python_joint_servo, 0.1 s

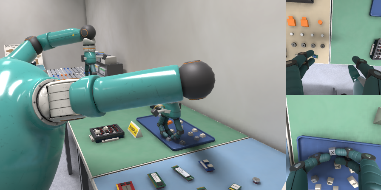R joints 110 88 -81 116 97 -80 -23, 470 -288 10, -1 0 -100, 25 97 0, 9, tips 0 -15 130, 12 12 131, -12 11 131. L joints 130 75 -73 108 -69 99 -49, 473 186 172, 1 0 -100, -41 -91 0, 97, tips 0 58 145, 12 -57 146, -12 -57 147. Torso joints 343. Base. Camera -238 -799 417, 71 65 -26, 67 -74 -3
right.servo_j([1.921, 1.539, -1.421, 2.022, 1.693, -1.393, -0.407])
right.gripper.move(0.009)
right.move_thumb(0.000, -0.015, 0.130)
right.move_index(0.012, 0.012, 0.131)
right.move_middle(-0.012, 0.011, 0.131)
left.servo_j([2.261, 1.306, -1.274, 1.893, -1.202, 1.722, -0.860])
left.gripper.move(0.097)
left.move_thumb(0.000, 0.058, 0.145)
left.move_index(0.012, -0.057, 0.146)
left.move_middle(-0.012, -0.057, 0.147)
torso.move(0.343)
base.move(0.000, 0.000, 0.000)

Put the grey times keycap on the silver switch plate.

right.gripper.move(0.006)
right.move_thumb(0.000, -0.014, 0.128)
right.move_index(0.012, 0.009, 0.129)
right.move_middle(-0.012, 0.009, 0.130)
left.gripper.move(0.098)
left.move_thumb(0.000, 0.058, 0.146)
